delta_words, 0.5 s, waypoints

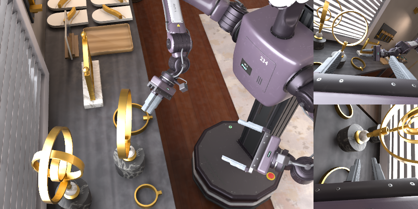R -23 1021 730, -56 56 -61, -54 -81 -23, 25. L 242 864 505, -86 8 51, 43 -42 80, 110. Camera 1223, 1 81 59, 100 -1 0

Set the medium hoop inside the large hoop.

R left 10 down 50 away 20 tipnear 14 cw 28 tipright 35 open 9 L near 1 tipaway 0
